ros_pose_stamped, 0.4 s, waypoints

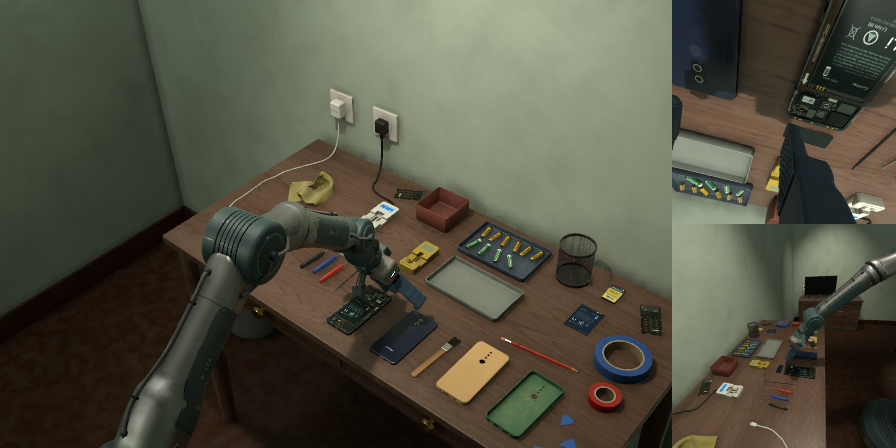R 786 136 51, 46 1 -89, 0 100 2, 84. Camera -220 -743 1295, 55 56 -62, 68 -73 -6
pose: {position: {x: 0.7857, y: 0.1360, z: 0.0506}, orientation: {x: 0.002, y: 0.971, z: 0.007, w: 0.237}}
gripper: {position: 0.0840}

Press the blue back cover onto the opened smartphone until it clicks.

pose: {position: {x: 0.7081, y: 0.0774, z: 0.0589}, orientation: {x: 0.018, y: 0.983, z: 0.058, w: 0.174}}
